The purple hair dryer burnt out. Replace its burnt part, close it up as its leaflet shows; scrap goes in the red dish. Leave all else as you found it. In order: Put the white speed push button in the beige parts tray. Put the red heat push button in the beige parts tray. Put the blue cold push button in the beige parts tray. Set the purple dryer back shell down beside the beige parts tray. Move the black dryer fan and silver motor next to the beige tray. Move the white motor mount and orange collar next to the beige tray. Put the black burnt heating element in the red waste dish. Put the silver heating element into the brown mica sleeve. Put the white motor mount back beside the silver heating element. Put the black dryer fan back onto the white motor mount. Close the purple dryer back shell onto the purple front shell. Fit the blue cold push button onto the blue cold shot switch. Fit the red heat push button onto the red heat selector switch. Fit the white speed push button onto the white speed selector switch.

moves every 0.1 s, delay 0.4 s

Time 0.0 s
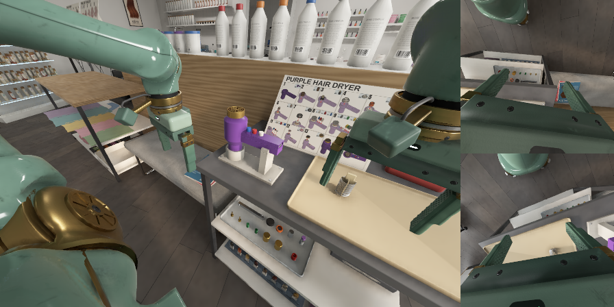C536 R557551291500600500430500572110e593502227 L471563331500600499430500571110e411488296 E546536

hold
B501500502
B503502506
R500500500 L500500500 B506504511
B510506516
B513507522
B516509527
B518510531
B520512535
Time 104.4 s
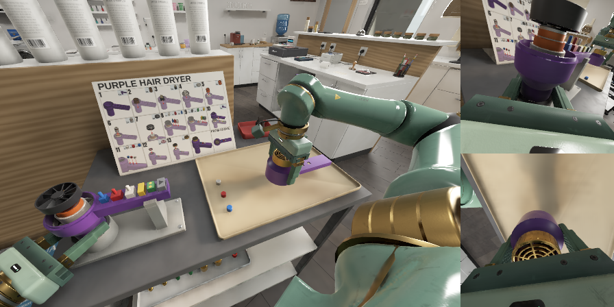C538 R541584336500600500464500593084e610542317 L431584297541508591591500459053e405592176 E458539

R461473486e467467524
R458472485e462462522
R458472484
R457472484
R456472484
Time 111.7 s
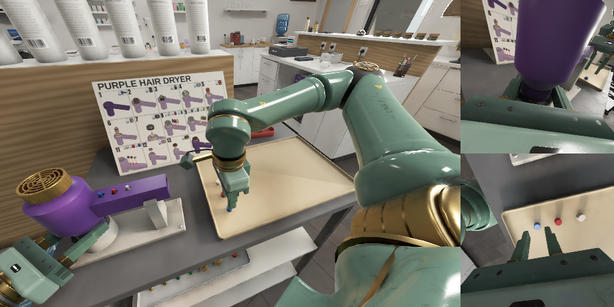C539 R503590313499600500464500593030e571526339 L431584297541508591591500459053e405592176 E458539

hold
hold
R499500500
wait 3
R501506500
R501512500
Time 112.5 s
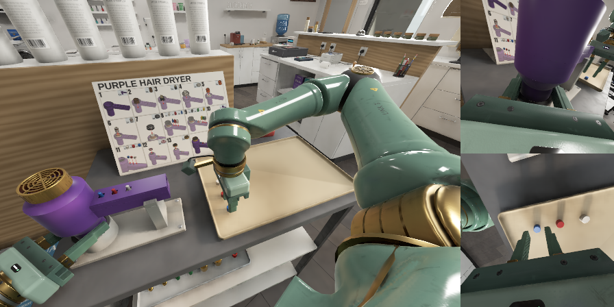C538 R503592313500600500464500593030e571527339 L431584297541508591591500459053e405592176 E458539

R501513500
R501511500
R501506499
hold
hold
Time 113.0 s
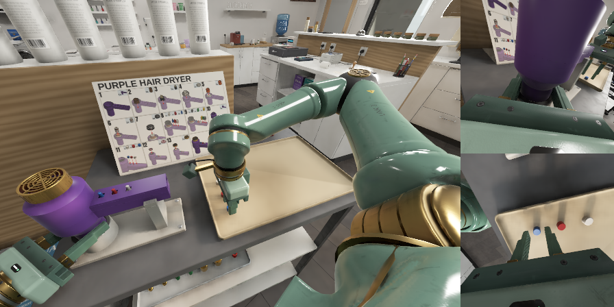C538 R503596313500600500464500593030e570529339 L431584297541508591591500459053e405592176 E458539

R500500500500500500477
hold
hold
hold
hold
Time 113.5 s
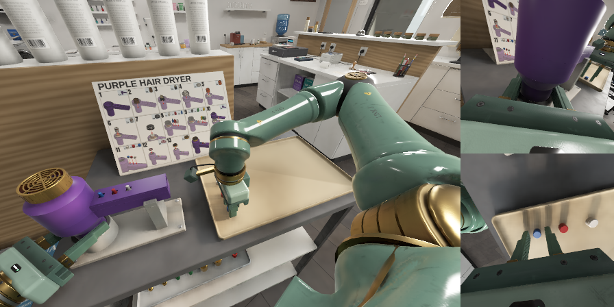C538 R503598313500600500464500593030e570530340 L431584297541508591591500459053e405592176 E458539

hold
R500487500
R500476500
R500474500
R500478500
R500487500
hold
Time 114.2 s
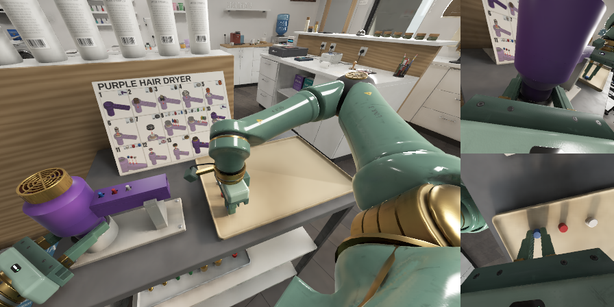C539 R503596313500600500464500593015e570529339 L431584297541508591591500459053e405592176 E458539

hold
hold
hold
R497487499
R491473498
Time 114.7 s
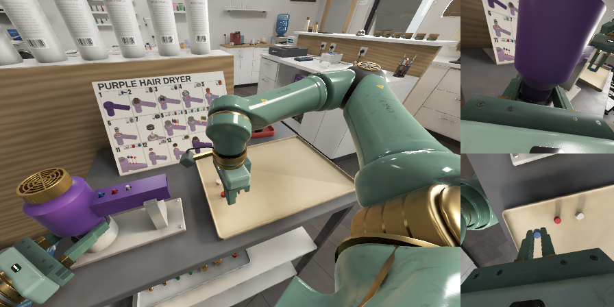C538 R503587313500600500464500593015e571525338 L431584297541508591591500459053e405592176 E458539

R481465496e479477498
R471464493
R463465491
R458469491
R456474490
R454477489
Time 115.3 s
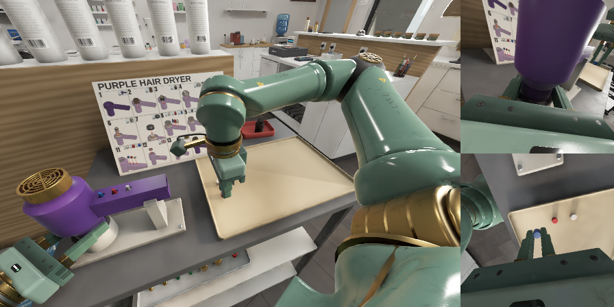C538 R499577312500600500464500593015e567520338 L431584297541508591591500459053e405592176 E458539

R452480489
R451482490
R451486489
R450490489
R451497490
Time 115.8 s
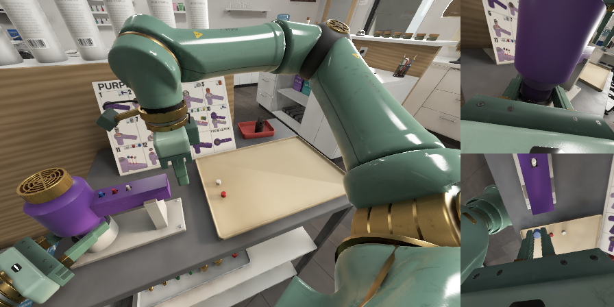C538 R476561306501600500464500593015e543508335 L431584297541508591591500459053e405592176 E458539

R456504491
R470511494
R485516497
R495512500
hold
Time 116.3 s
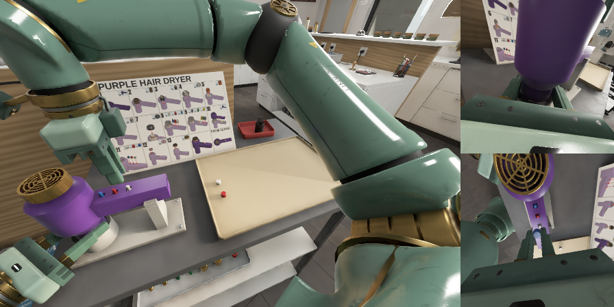C538 R449554300501600500464501593015e518504324 L431584297541508591591500459053e405592176 E458539

hold
R501505500
R501509499
R501511499
R501510500
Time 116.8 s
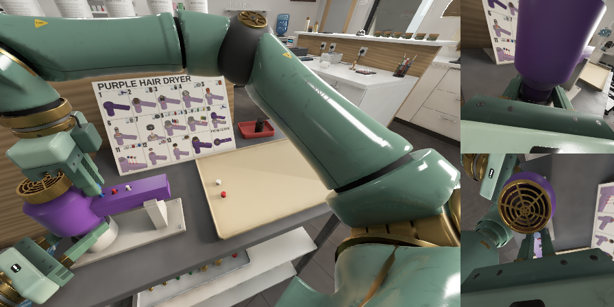C538 R441559298500600500464500593015e510507321 L431584297541508591591500459053e405592176 E458539

hold
R500503500
hold
hold
R500500500
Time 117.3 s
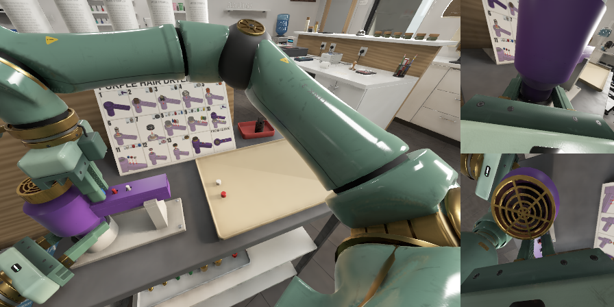C538 R441563298500600500464500593015e510509322 L431584297541508591591500459053e405592176 E458539

R500497500
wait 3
R500498499500500500515
hold
hold
R501499500
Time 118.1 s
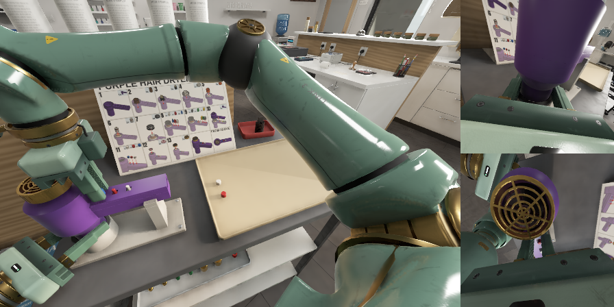C539 R441563298500600500464500593015e510509322 L431584297541508591591500459053e405592176 E458539

R504494502
R508485504
R519484508
R535490515
R546499520
